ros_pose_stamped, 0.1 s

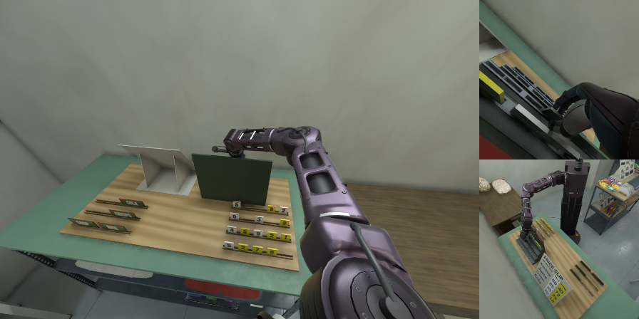R 584 -365 176, -19 16 -97, 70 -67 -25, 15, tips 13 26 104, 20 54 105, 6 53 105, -8 34 52, -18 34 47. Base. Camera 121 -54 683, 63 -46 -63, -59 -81 0
pose: {position: {x: 0.5839, y: -0.3655, z: 0.1758}, orientation: {x: -0.913, y: -0.388, z: 0.055, w: 0.111}}
gripper: {position: 0.0153}
thumb: {thumb_x: 0.0127, thumb_y: 0.0255, thumb_z: 0.1043}
index: {index_x: 0.0204, index_y: 0.0536, index_z: 0.1051}
middle: {middle_x: 0.0056, middle_y: 0.0532, middle_z: 0.1047}
ring: {ring_x: -0.0082, ring_y: 0.0336, ring_z: 0.0519}
little: {little_x: -0.0181, little_y: 0.0335, little_z: 0.0473}
base: {forward: 0.0000, left: 0.0000, turn_left: 0.000}

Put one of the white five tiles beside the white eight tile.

pose: {position: {x: 0.5843, y: -0.3660, z: 0.1986}, orientation: {x: -0.912, y: -0.390, z: 0.054, w: 0.110}}
thumb: {thumb_x: 0.0127, thumb_y: 0.0252, thumb_z: 0.1043}
index: {index_x: 0.0204, index_y: 0.0537, index_z: 0.1050}
middle: {middle_x: 0.0056, middle_y: 0.0533, middle_z: 0.1047}
ring: {ring_x: -0.0082, ring_y: 0.0335, ring_z: 0.0532}
little: {little_x: -0.0179, little_y: 0.0333, little_z: 0.0481}
base: {forward: 0.0001, left: 0.0001, turn_left: 0.000}
